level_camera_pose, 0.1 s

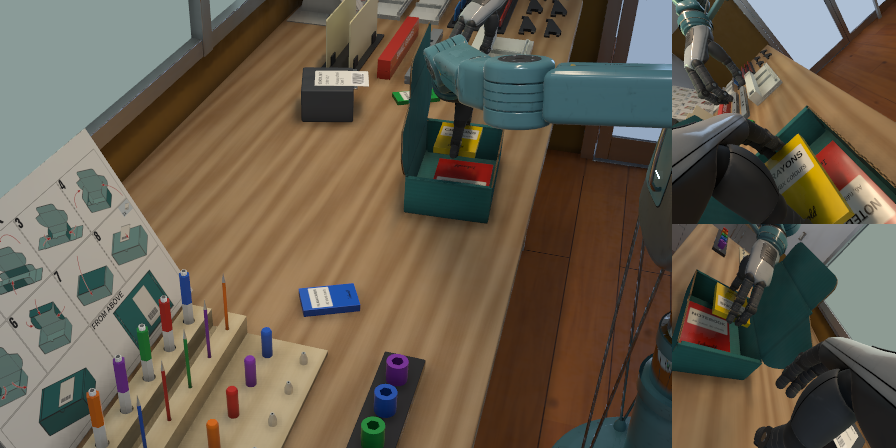R 276 722 1706, -11 99 -8, -78 -14 -61, 47, tips 15 16 124, 21 78 125, 4 78 126. L 231 774 1472, 1 100 3, -25 4 -97, 96, tips 15 13 123, 21 -101 126, 4 -100 125. Base. Camera 879, 0 55 84, 100 -1 0
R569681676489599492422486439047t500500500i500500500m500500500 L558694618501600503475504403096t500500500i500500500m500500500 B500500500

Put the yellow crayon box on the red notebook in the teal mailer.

L558695618501600503475504403083t499490503i500505502m500506500
